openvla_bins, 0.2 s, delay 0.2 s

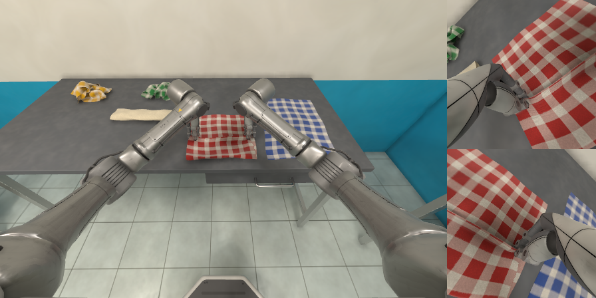R 111 -58 801, 0 90 45, 0 -45 90, 0, tips 18 48 134, 27 56 136, 6 59 134, -11 56 132. L -127 -53 797, 0 90 45, 0 45 -90, 0, tips 18 -47 134, 25 -58 137, 6 -55 135, -11 -55 132. Base. Head 0 48. Camera 1386, 0 -67 -75

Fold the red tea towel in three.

128 126 128 128 128 128 18 128 127 128 128 129 128 127 130 128 128 129 128 128 125 127 128 128 128 10 128 130 128 128 126 128 128 126 128 128 126 128 128 128 128 128 128
